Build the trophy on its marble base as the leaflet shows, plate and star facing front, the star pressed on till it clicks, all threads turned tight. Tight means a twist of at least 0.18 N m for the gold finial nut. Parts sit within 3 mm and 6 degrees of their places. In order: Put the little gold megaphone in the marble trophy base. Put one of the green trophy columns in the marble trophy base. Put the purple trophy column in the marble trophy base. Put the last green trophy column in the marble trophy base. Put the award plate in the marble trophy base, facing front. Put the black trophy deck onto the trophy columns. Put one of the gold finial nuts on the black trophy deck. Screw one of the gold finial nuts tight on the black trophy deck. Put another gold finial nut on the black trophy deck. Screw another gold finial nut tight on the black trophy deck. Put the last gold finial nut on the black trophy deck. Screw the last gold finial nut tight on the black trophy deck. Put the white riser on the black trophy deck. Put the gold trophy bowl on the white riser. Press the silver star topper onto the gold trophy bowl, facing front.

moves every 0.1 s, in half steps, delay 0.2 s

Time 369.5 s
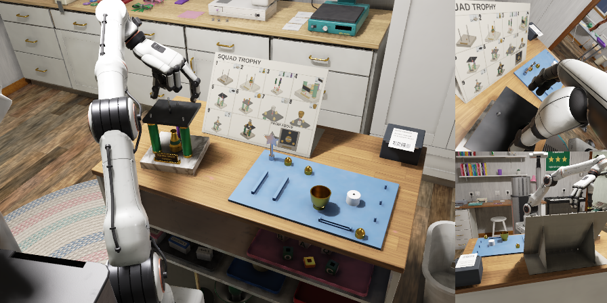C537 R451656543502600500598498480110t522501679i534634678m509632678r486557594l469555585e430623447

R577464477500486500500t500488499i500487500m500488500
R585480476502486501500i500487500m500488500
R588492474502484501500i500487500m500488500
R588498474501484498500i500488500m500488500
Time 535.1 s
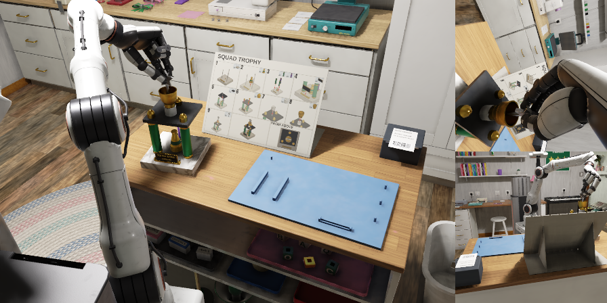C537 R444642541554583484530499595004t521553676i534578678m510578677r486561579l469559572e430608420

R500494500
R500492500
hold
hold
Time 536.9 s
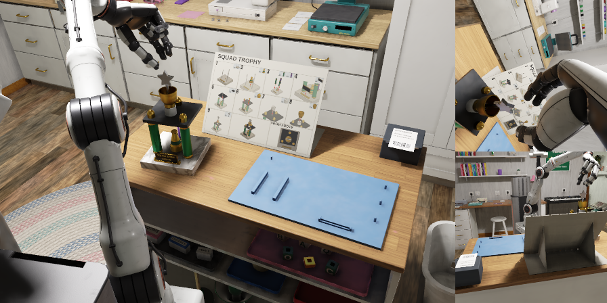C537 R444621533553583484530499596059t521526676i534606678m509606678r486558590l469556581e431606417

R500488473r500499502
R502498492
hold
hold
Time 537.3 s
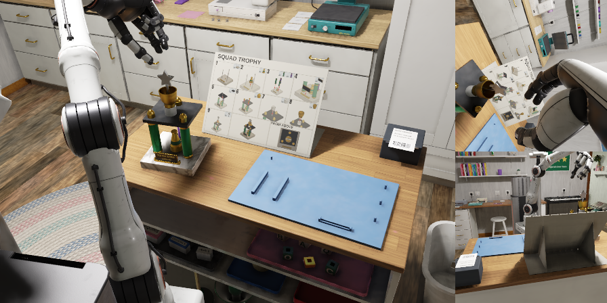C537 R443615523554583484529499596061t521525676i534607678m509607678r486557593l470556584e431605412

hold
hold
hold
hold
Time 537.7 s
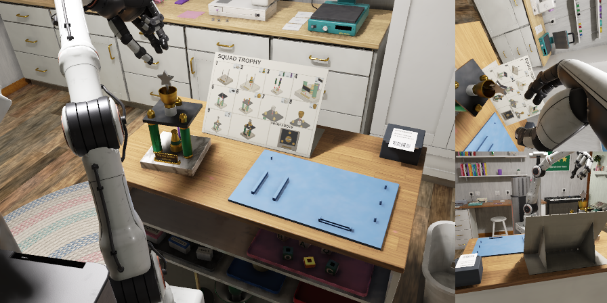C537 R443615524554583484529500596061t521525676i534607678m509607678r486557594l470556584e431605413

hold
hold
hold
hold
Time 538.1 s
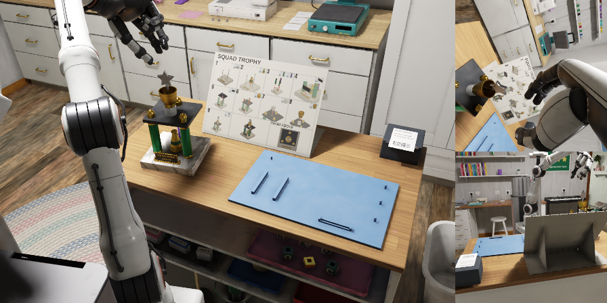C537 R443615524554583484530500596061t521525676i534607678m509607678r486557594l470556584e431605413

hold
hold
hold
hold
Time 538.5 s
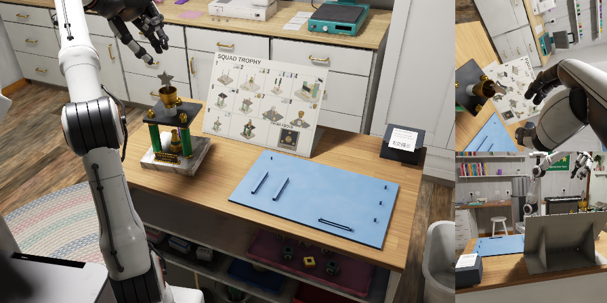C537 R443615524554583484530500596061t521525676i534607678m509607678r486557594l470556584e431605413

done
